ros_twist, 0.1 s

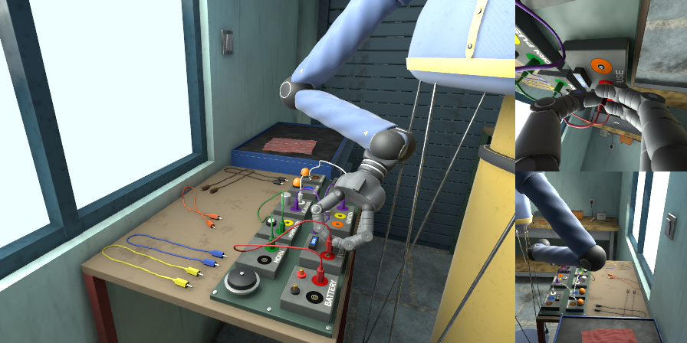R 382 24 64, 59 37 -72, -70 67 -23, 0, tips 0 -10 160, 15 0 158, -15 17 161. Base. Camera 600 580 453, -10 -93 -36, -99 10 1

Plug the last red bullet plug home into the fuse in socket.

twist: {linear: {x: 0.000, y: 0.000, z: 0.000}, angular: {x: 0.00, y: 0.00, z: 0.00}}
gripper: {position: 0.000}
thumb: {thumb_x: 0.000, thumb_y: 0.020, thumb_z: -0.010}
index: {index_x: 0.000, index_y: -0.010, index_z: -0.010}
middle: {middle_x: 0.000, middle_y: -0.020, middle_z: -0.010}
cmd_vel: {linear: {x: 0.000, y: 0.000}, angular: {z: 0.00}}
